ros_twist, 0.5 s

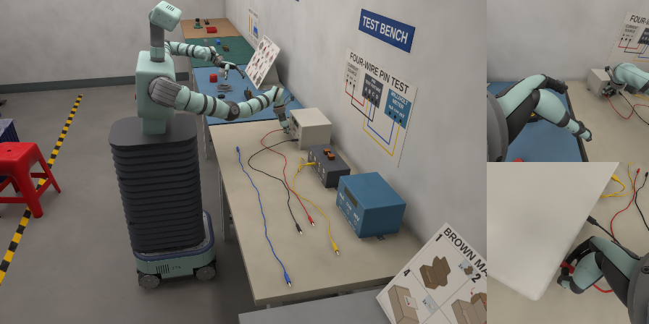R 635 -43 852, 26 40 -88, -3 -91 -42, 2, tips 14 28 90, 16 46 91, 6 38 53. L 420 248 1054, 12 -78 -61, -99 -15 0, 81, tips 13 10 103, 18 -89 104, 3 -90 105. Base. Camera 109 -1675 1709, 15 84 -52, 98 -19 -1

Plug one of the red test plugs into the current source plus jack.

right_twist: {linear: {x: 0.025, y: 0.003, z: 0.003}, angular: {x: 0.00, y: 0.00, z: 0.00}}
right_gripper: {position: 0.000}
right_thumb: {thumb_x: 0.003, thumb_y: 0.018, thumb_z: -0.014}
right_index: {index_x: 0.005, index_y: -0.017, index_z: -0.020}
right_middle: {middle_x: 0.000, middle_y: 0.000, middle_z: 0.000}
left_twist: {linear: {x: -0.001, y: 0.000, z: 0.000}, angular: {x: 0.00, y: 0.00, z: 0.00}}
left_gripper: {position: 0.081}
left_thumb: {thumb_x: 0.000, thumb_y: 0.000, thumb_z: 0.000}
left_index: {index_x: 0.000, index_y: 0.000, index_z: 0.000}
left_middle: {middle_x: 0.000, middle_y: 0.000, middle_z: 0.000}
cmd_vel: {linear: {x: 0.000, y: 0.000}, angular: {z: 0.000}}
